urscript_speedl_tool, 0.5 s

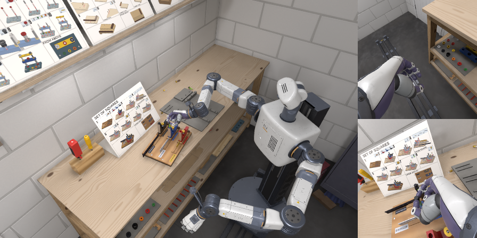R -68 1099 1082, -66 55 -51, -55 11 83, 2, tips 18 34 107, 19 57 108, 7 45 65, -10 43 58, -22 42 53. L 40 1225 549, -4 91 42, 75 -24 61, 18, tips 15 -31 124, 21 -64 125, 4 -63 125, -12 -64 122, -27 -66 110. Base. Camera 1253, 0 70 72, 100 1 0

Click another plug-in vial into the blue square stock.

speedl(in_tool([-0.006, 0.001, 0.004, 0.00, -0.01, 0.00]), a=5) # right
rq_move(255) # right
set_thumb([0.000, 0.000, 0.000]) # right
set_index([0.000, 0.000, 0.000]) # right
set_middle([0.000, 0.000, 0.000]) # right
set_ring([0.000, 0.000, 0.000]) # right
set_little([0.000, 0.000, 0.000]) # right
speedl(in_tool([0.000, 0.000, 0.000, 0.00, 0.00, 0.00]), a=5) # left
rq_move(206) # left
set_thumb([0.000, 0.000, 0.000]) # left
set_index([0.000, 0.000, 0.000]) # left
set_middle([0.000, 0.000, 0.000]) # left
set_ring([0.000, 0.000, 0.000]) # left
set_little([0.000, 0.000, 0.000]) # left
set_base([0.000, 0.000, 0.000])
